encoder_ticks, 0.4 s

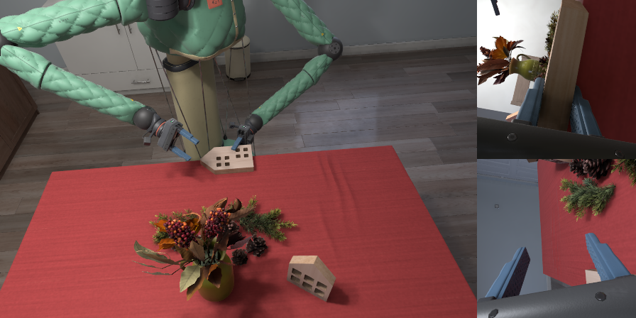R joints 83 111 -137 139 -64 -31 11, 410 -481 223, 92 18 -35, -25 -43 -87, 70. L joints 50 18 -122 103 -85 -42 40, 394 -245 16, 26 -97 0, 0 0 -100, 30. Torso joints 818. Camera 1110 -956 1049, -48 49 -73, 75 66 -5
2987,3310,489,3631,1322,1700,2177,70,2622,2253,655,3220,1083,1570,2500,30,818

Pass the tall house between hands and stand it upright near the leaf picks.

2987,3310,489,3631,1322,1701,2177,70,2642,2260,662,3260,1120,1574,2470,0,818
